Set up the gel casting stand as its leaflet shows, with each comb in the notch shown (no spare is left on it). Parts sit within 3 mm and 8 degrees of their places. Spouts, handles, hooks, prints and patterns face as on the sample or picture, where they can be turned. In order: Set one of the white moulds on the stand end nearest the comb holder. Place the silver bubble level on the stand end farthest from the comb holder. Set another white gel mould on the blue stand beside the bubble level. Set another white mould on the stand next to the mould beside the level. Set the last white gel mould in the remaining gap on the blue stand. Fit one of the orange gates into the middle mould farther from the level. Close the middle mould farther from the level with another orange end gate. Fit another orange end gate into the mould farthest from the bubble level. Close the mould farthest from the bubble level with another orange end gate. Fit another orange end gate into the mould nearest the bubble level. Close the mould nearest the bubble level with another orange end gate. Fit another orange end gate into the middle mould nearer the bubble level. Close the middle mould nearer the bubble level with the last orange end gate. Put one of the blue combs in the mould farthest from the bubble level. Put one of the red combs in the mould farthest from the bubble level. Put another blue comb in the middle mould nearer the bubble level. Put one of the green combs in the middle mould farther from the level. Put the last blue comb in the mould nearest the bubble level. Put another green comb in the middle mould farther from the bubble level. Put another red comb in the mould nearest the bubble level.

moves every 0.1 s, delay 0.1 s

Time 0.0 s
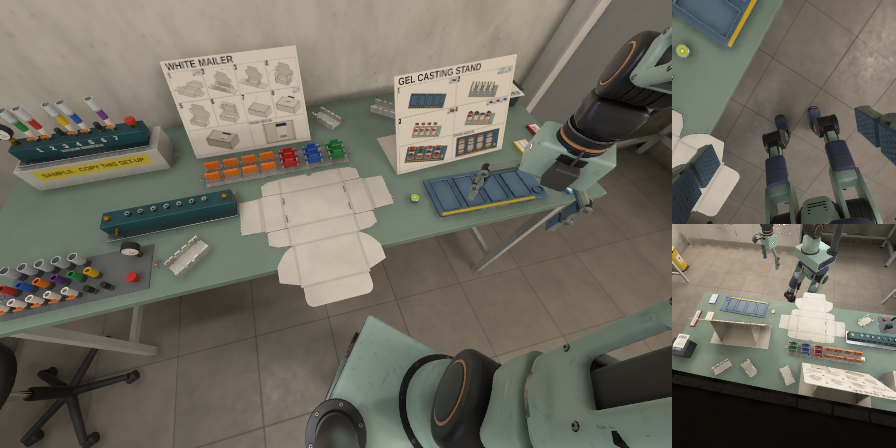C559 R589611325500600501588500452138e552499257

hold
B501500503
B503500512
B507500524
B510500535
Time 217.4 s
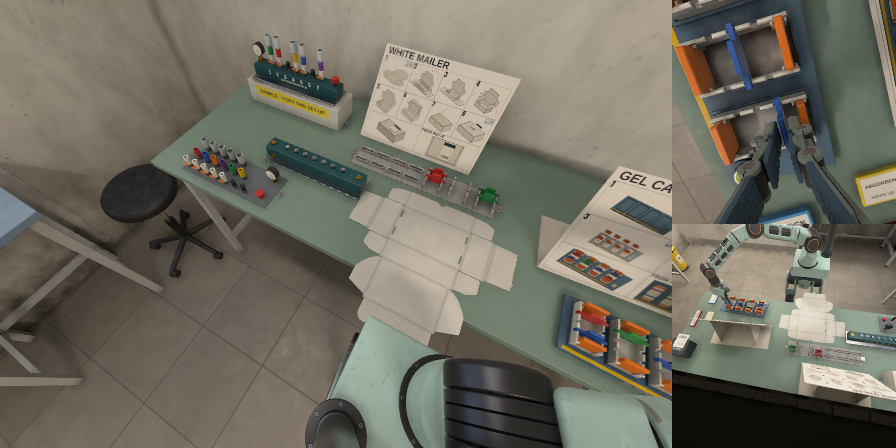C559 R710658251500600500553500585010e629561231

R485472512
R473477521e485465496
R464489528e484466498
R459497532e484469503
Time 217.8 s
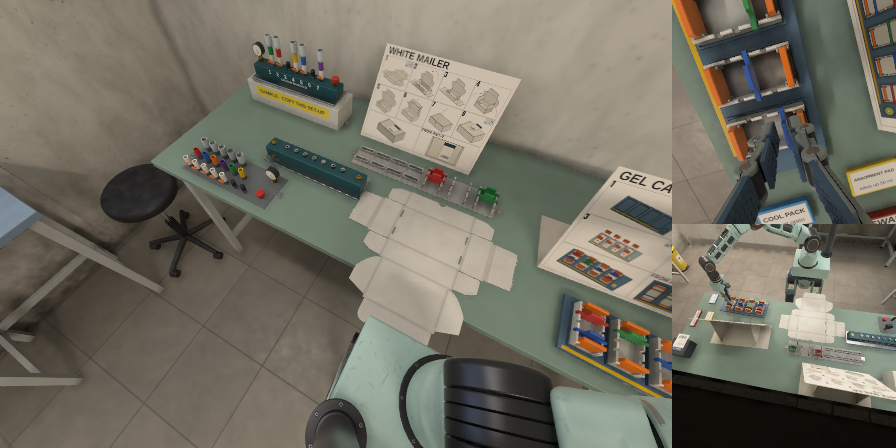C559 R702647257500600500553500585015e623546230

R458499533
R458499533
R457500534
R458500533
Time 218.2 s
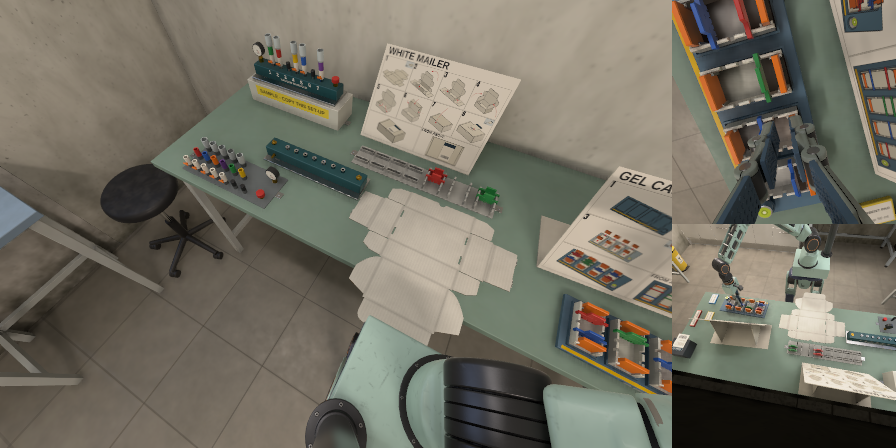C559 R683647272500600500553500585015e616534234

R458500534
R458499534
R458500533
R459500533
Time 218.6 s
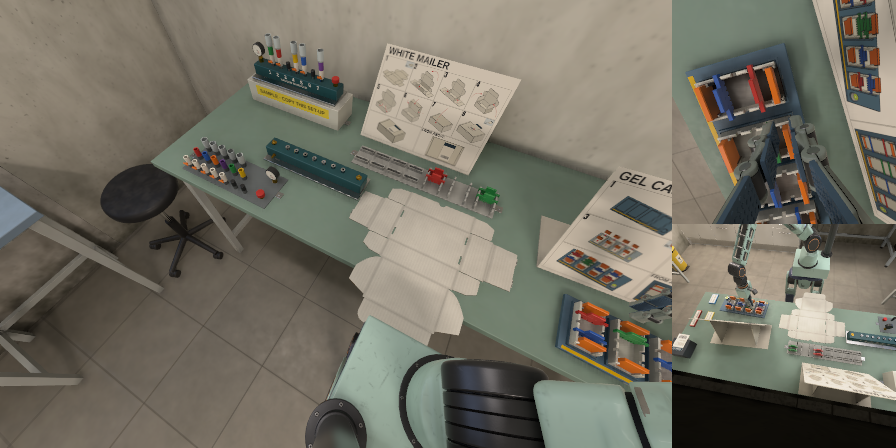C559 R667647285500600500552500585015e611528239

R459499534
R459499535500499500500e489491517
R461500536
R464500539
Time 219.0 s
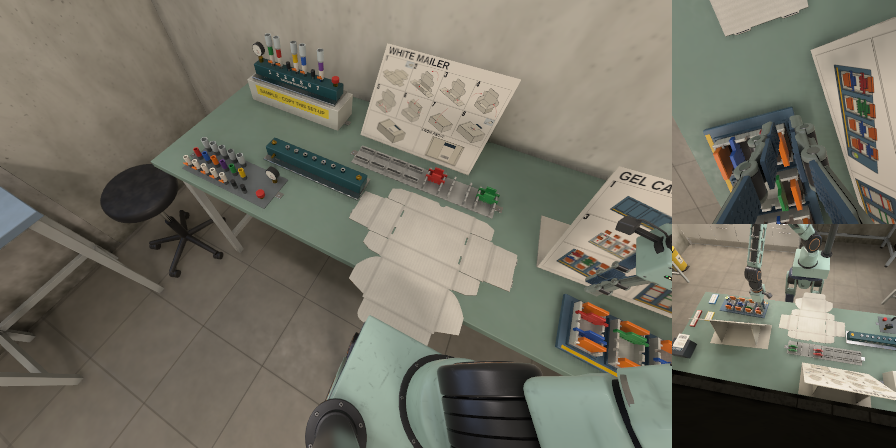C559 R649647300501600500552500585015e606522247

R467500543
R471500545
R474500547
R478500549
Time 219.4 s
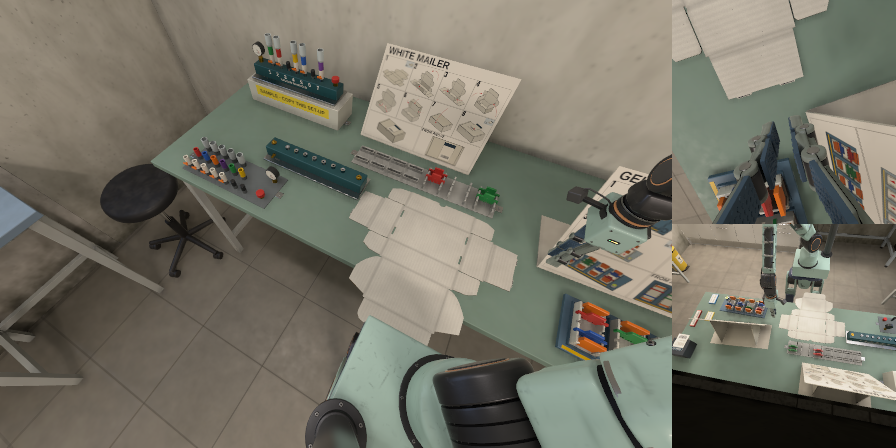C559 R635647319501600500552500586015e603521259

R483501549
R487501552
R491501553
R492500554500499500500
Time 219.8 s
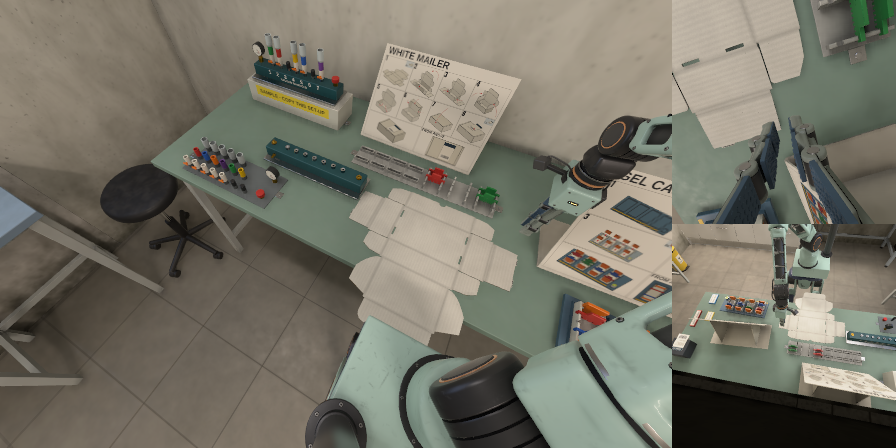C559 R627647341500600500552500586015e603527273

R493500552
R493504552
R494510549
R495517540
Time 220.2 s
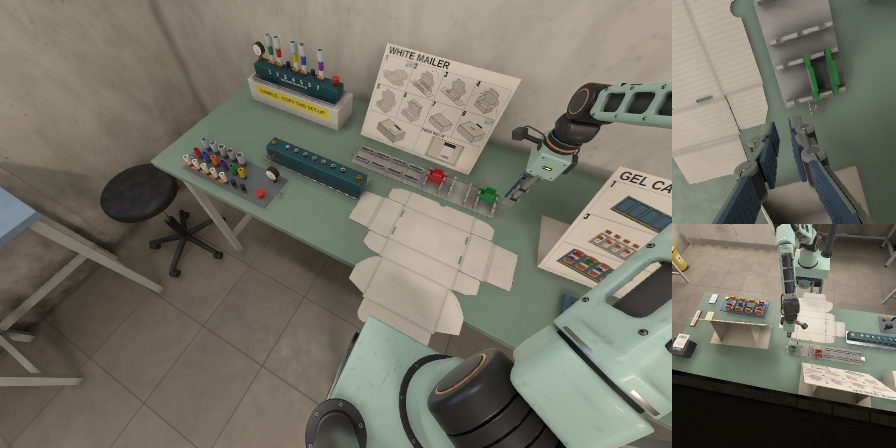C559 R623648367499600499551501586015e602542294

R497522522
R499519508
R501509501
hold
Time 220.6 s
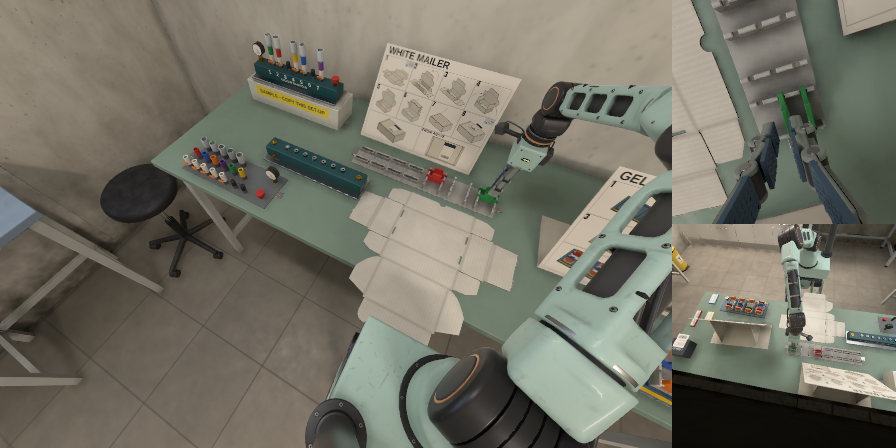C559 R622655375499600499551501586015e601549299

hold
hold
R500505501500499499500
R501510501500498499500
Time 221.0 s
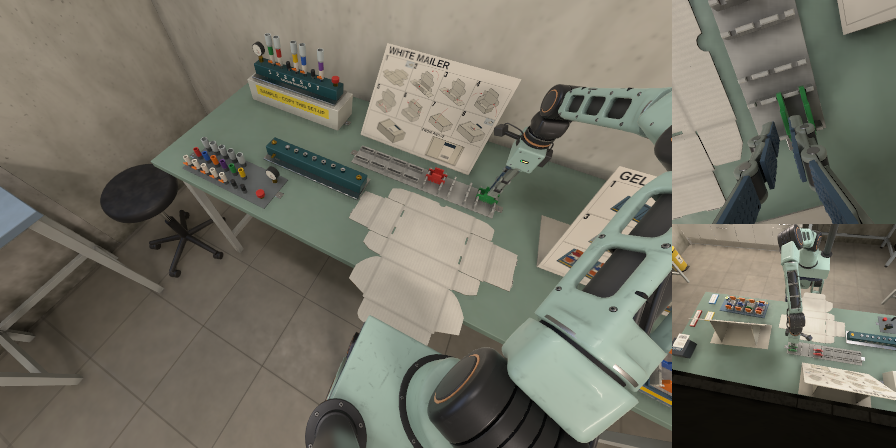C559 R622656375500600500551500586015e602548299

R501514501
R501514500
R500509500
R499504500
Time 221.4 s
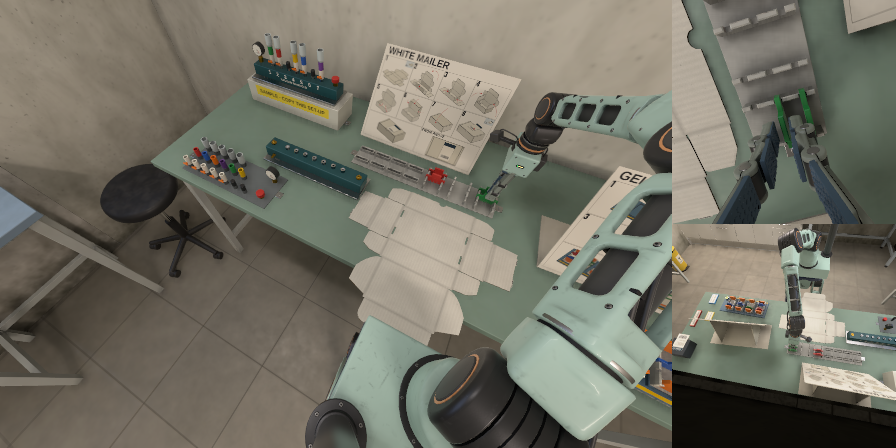C559 R622661375500600500550500587015e602552300

hold
hold
hold
R501500500500500500485
hold
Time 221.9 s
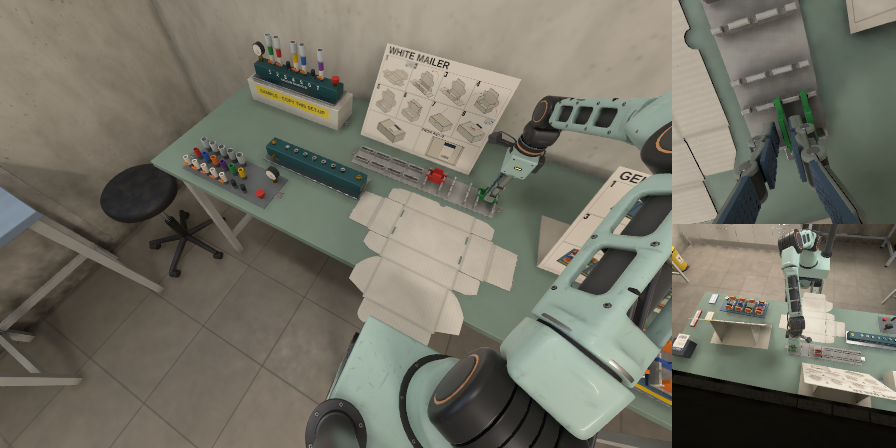C559 R622662376500600500550500587015e602552301

hold
hold
hold
hold
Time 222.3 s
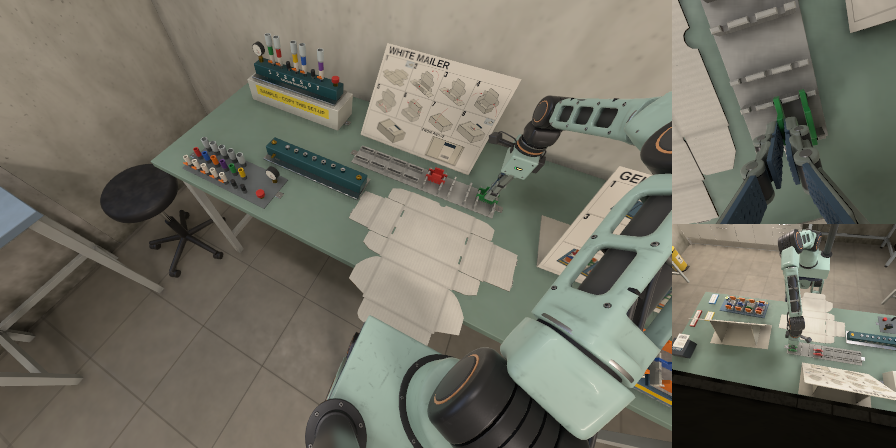C559 R622662376500600500550500587005e602552301

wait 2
R500490500
R500479499e501489491
R501468494
R503464486500500501500
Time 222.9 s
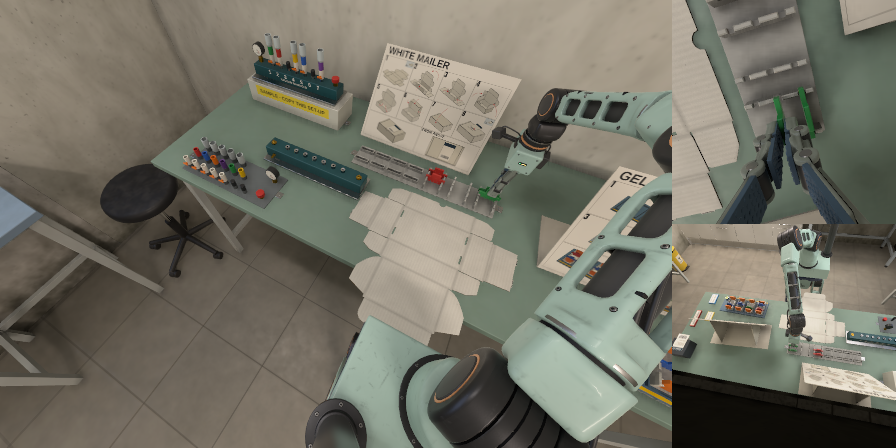C559 R622654374501600500550500587005e602547297

R505471471
R509483456
R510494449500501501500
R510498447
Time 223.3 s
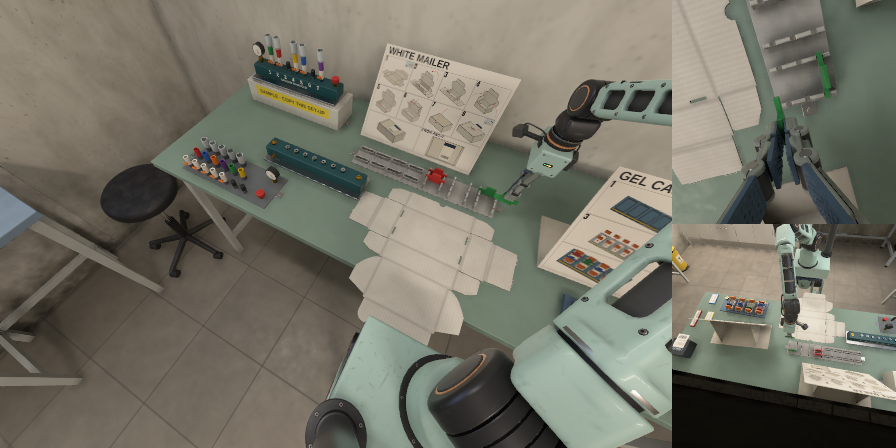C559 R626645358500600501550499586005e603534283

R510500447
R512500448499501500500
R514500448
R516500448
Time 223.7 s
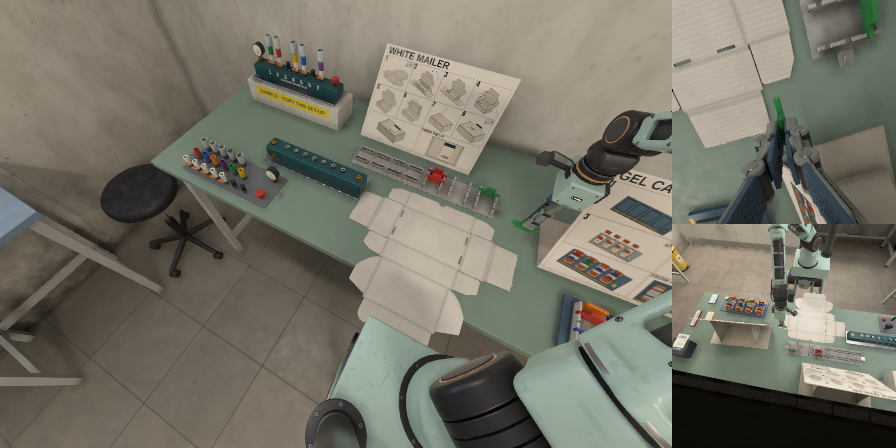C559 R630645338501600501551499586005e603527272

R518500449
R520499451500501501500
R523499452
R525500453
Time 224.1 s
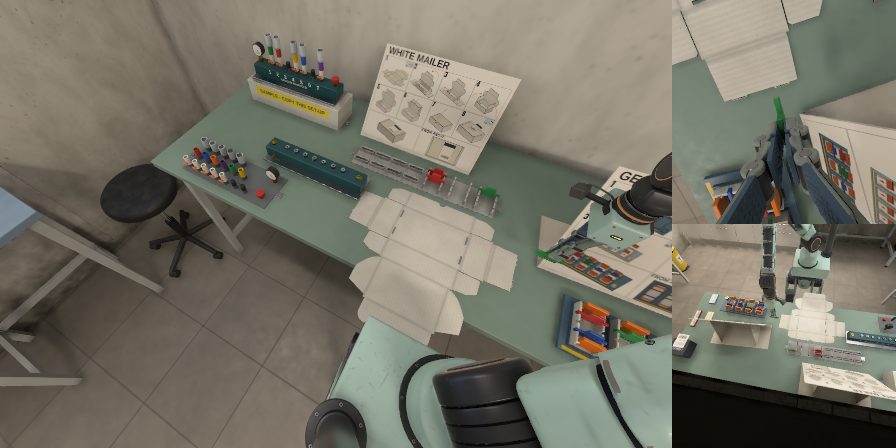C559 R638645315500600501552499586005e603521258

R527501456e505501473
R529500457499501500500e506503473
R531500457
R532500457
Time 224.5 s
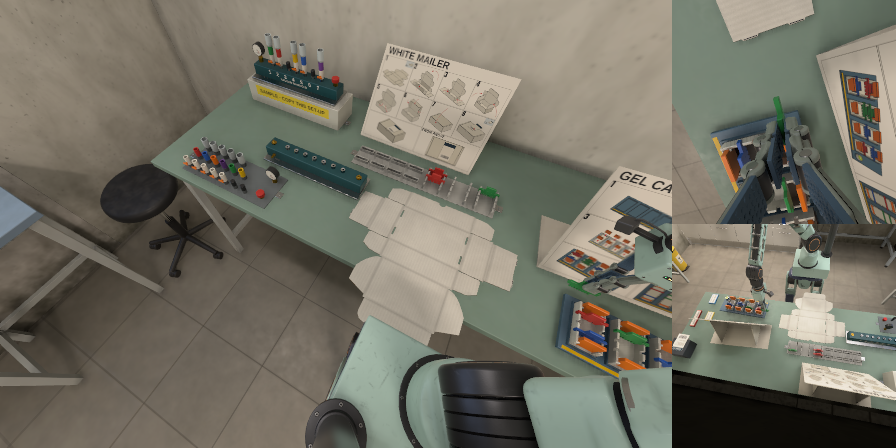C559 R650645296500600500552500585005e605521245

R533501458
R533501459500501499500
R531505460
R529511462
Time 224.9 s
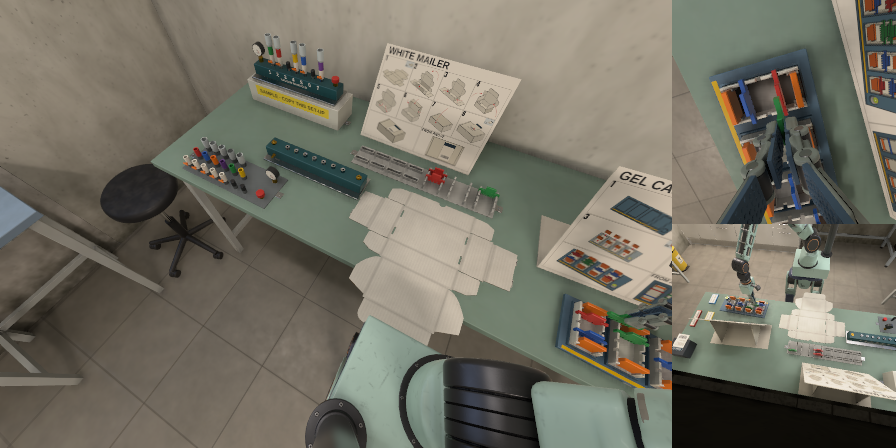C559 R666646275500600500553500585005e609525233

R520518475
R509520489
R502514497
hold
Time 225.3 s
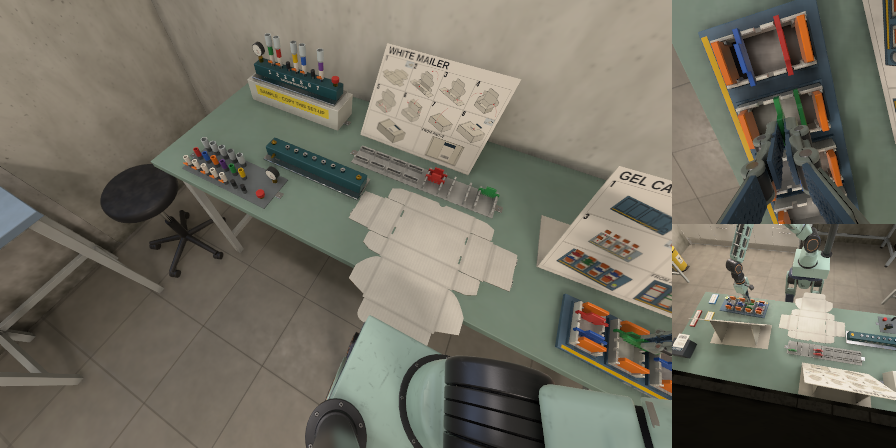C559 R672653267500600500553500585005e613531230

R500500500
hold
hold
R500504500
R501508500
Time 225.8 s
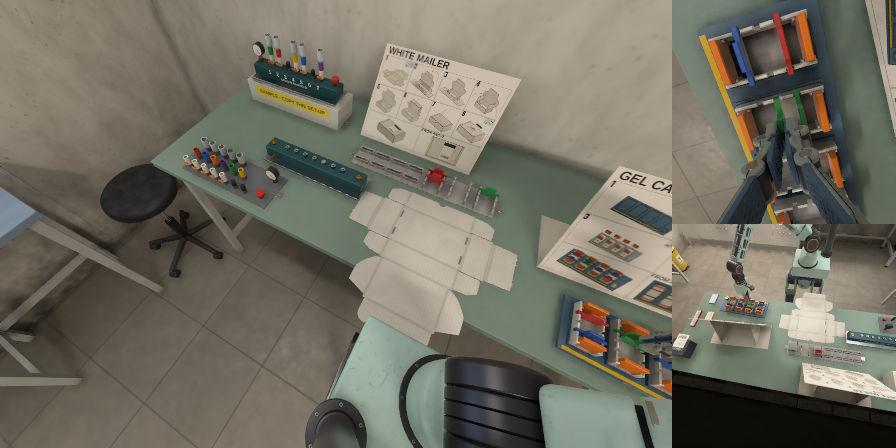C559 R672654267500600500553500585005e613531230

R501509500
R500508500
R499509500
R500509500
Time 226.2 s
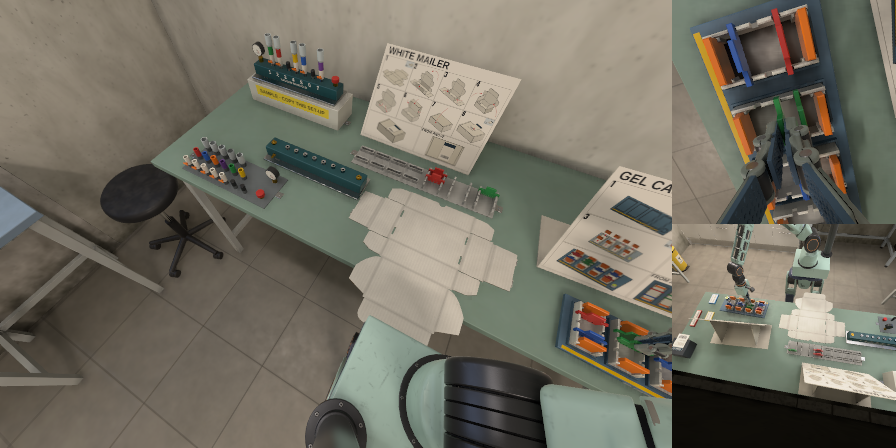C559 R672657267500600500553500585005e614532230

R500505500
hold
hold
R500501500500500501510
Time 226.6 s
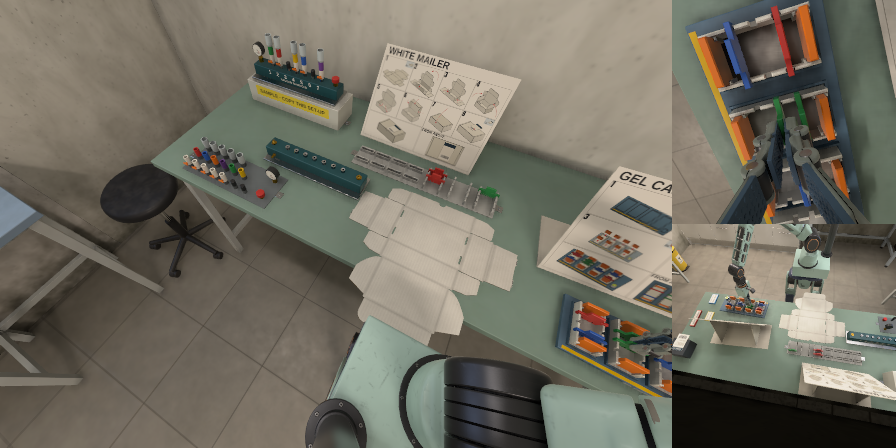C559 R672659267501600500553500585005e615533231

R500501500500500501504
R500495500
R500482500
R496473506500501500505
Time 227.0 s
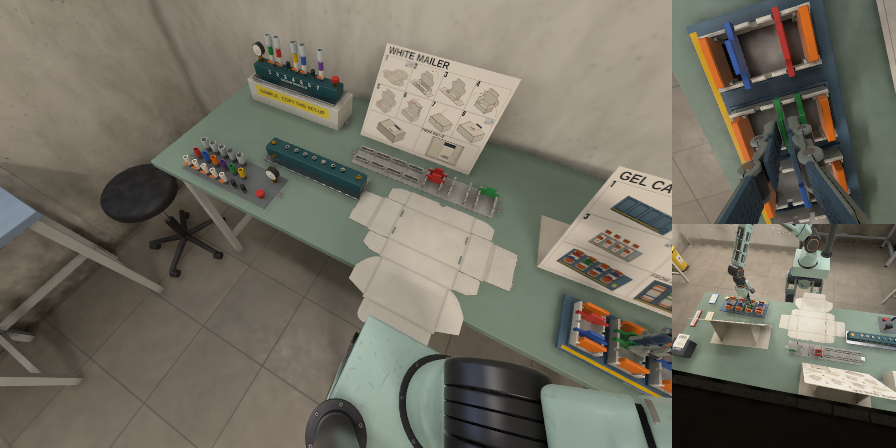C559 R672657267500600500553500585010e614532230

R487471517
R479477530500500500500
R472490539
R468498544500499500500e494491521
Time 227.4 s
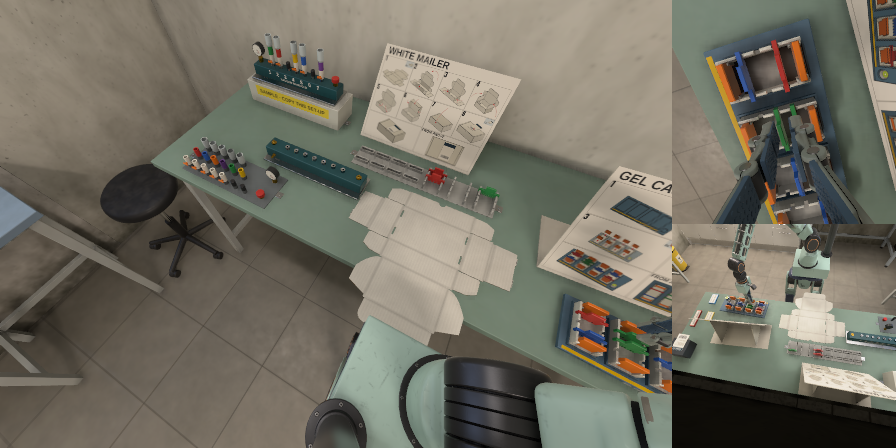C559 R667647274500600500554500584015e609526234

R467500545e495494522
R467499545e495495524
R467500545
R468500545
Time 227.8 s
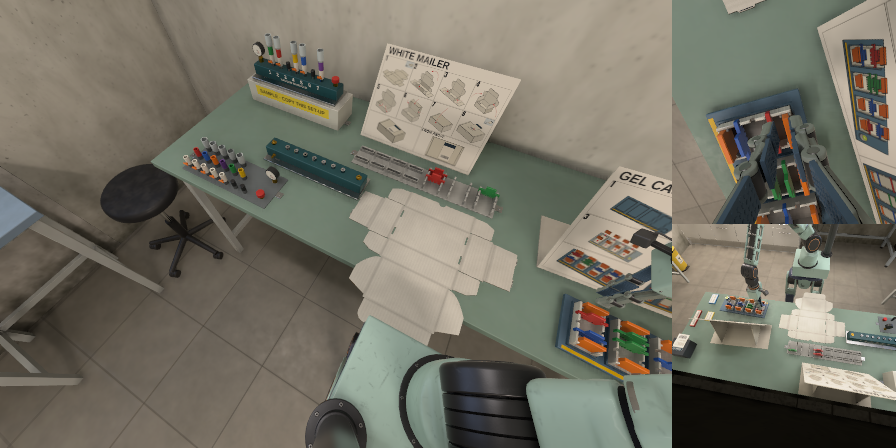C559 R653647294500600500553500585015e606522244

R468500545
R468500545
R469500545500499500500
R469500547
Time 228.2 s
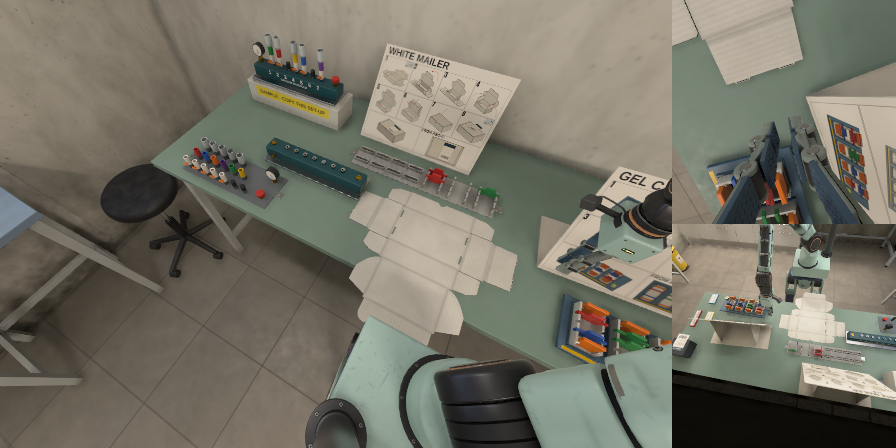C559 R639647314500600500553500585015e604521256

R469500546
R469500546
R470500546
R469500548
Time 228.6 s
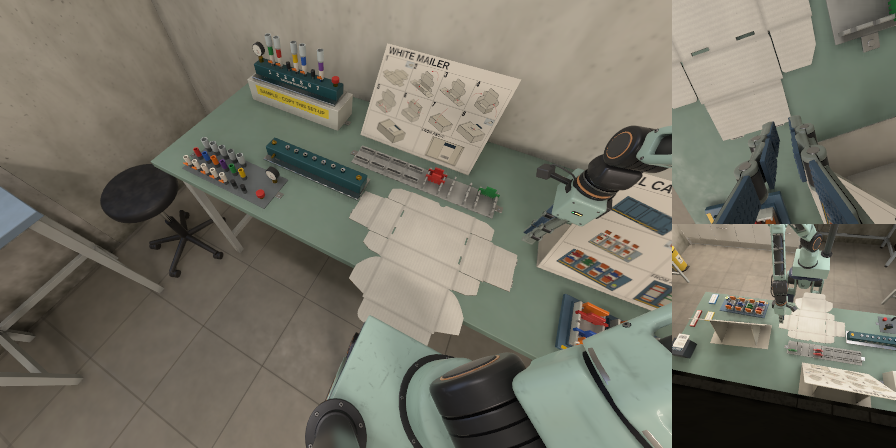C559 R625647334500600500553500585015e601523269

R470501547
R470500547500499500500e494515531
R471500547
R471500547
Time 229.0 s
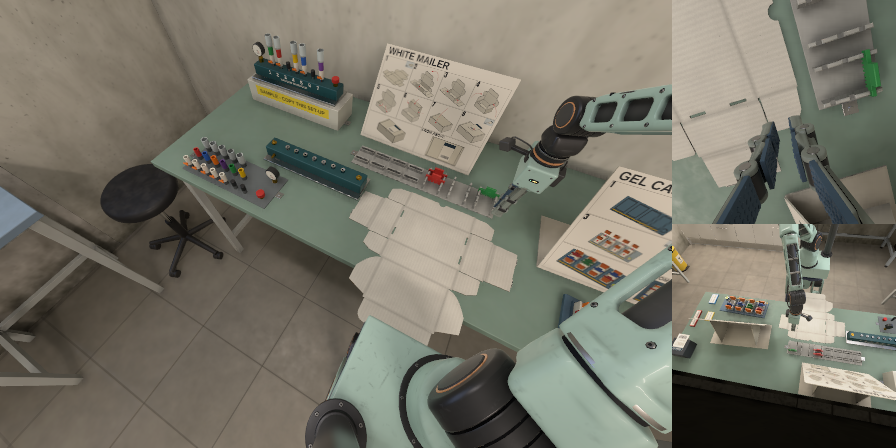C559 R610647358500600499552501585015e597531287

R469501548
R470501547
R470500547
R470503547501499500500
